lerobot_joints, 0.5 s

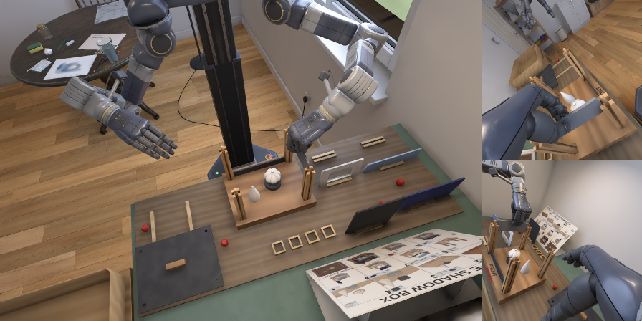R joints 78 47 -42 110 91 -94 -17, 410 -275 1157, 13 39 -91, 78 53 34, 96, tips 15 -12 123, 21 106 124, 4 106 125, -13 107 122, -28 104 102. L joints 41 75 -74 79 105 -79 -55, 500 105 1071, -2 -6 -100, 1 100 -6, 0, tips 15 -39 125, 23 -55 125, 7 -55 125, -10 -43 56, -22 -42 51. Torso joints 668. Base. Camera 953 -127 1708, -59 7 -80, 27 95 -12
{"right_j1.pos": 77.7, "right_j2.pos": 46.8, "right_j3.pos": -42.1, "right_j4.pos": 110.4, "right_j5.pos": 91.4, "right_j6.pos": -93.7, "right_j7.pos": -17.5, "right_grip.pos": 100, "right_thumb_x.pos": 15.0, "right_thumb_y.pos": -12.0, "right_thumb_z.pos": 123.1, "right_index_x.pos": 21.1, "right_index_y.pos": 105.6, "right_index_z.pos": 124.2, "right_middle_x.pos": 4.0, "right_middle_y.pos": 106.3, "right_middle_z.pos": 125.3, "right_ring_x.pos": -12.5, "right_ring_y.pos": 106.7, "right_ring_z.pos": 121.6, "right_little_x.pos": -28.1, "right_little_y.pos": 104.4, "right_little_z.pos": 102.2, "left_j1.pos": 40.6, "left_j2.pos": 74.8, "left_j3.pos": -74.5, "left_j4.pos": 79.1, "left_j5.pos": 105.3, "left_j6.pos": -79.1, "left_j7.pos": -55.3, "left_grip.pos": 0, "left_thumb_x.pos": 15.5, "left_thumb_y.pos": -39.4, "left_thumb_z.pos": 124.6, "left_index_x.pos": 23.4, "left_index_y.pos": -54.5, "left_index_z.pos": 125.4, "left_middle_x.pos": 6.5, "left_middle_y.pos": -54.9, "left_middle_z.pos": 125.0, "left_ring_x.pos": -9.7, "left_ring_y.pos": -43.4, "left_ring_z.pos": 55.7, "left_little_x.pos": -22.0, "left_little_y.pos": -41.8, "left_little_z.pos": 51.2, "t1.pos": 667.6, "forward.pos": 0.0, "left.pos": 0.0, "turn_left.pos": 0.0}

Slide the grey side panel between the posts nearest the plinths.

{"right_j1.pos": 77.6, "right_j2.pos": 47.0, "right_j3.pos": -42.0, "right_j4.pos": 110.4, "right_j5.pos": 91.5, "right_j6.pos": -93.8, "right_j7.pos": -17.4, "right_grip.pos": 100, "right_thumb_x.pos": 14.9, "right_thumb_y.pos": -12.0, "right_thumb_z.pos": 123.1, "right_index_x.pos": 21.1, "right_index_y.pos": 105.6, "right_index_z.pos": 124.3, "right_middle_x.pos": 3.9, "right_middle_y.pos": 106.3, "right_middle_z.pos": 125.3, "right_ring_x.pos": -12.6, "right_ring_y.pos": 106.7, "right_ring_z.pos": 121.6, "right_little_x.pos": -28.2, "right_little_y.pos": 104.3, "right_little_z.pos": 102.2, "left_j1.pos": 41.4, "left_j2.pos": 67.6, "left_j3.pos": -80.2, "left_j4.pos": 76.4, "left_j5.pos": 101.7, "left_j6.pos": -73.5, "left_j7.pos": -62.0, "left_grip.pos": 0, "left_thumb_x.pos": 17.4, "left_thumb_y.pos": -52.5, "left_thumb_z.pos": 120.3, "left_index_x.pos": 21.8, "left_index_y.pos": -46.6, "left_index_z.pos": 122.4, "left_middle_x.pos": 6.0, "left_middle_y.pos": -49.0, "left_middle_z.pos": 122.3, "left_ring_x.pos": -9.8, "left_ring_y.pos": -43.7, "left_ring_z.pos": 55.5, "left_little_x.pos": -21.7, "left_little_y.pos": -41.8, "left_little_z.pos": 51.3, "t1.pos": 666.9, "forward.pos": -0.2, "left.pos": -0.2, "turn_left.pos": 0.0}
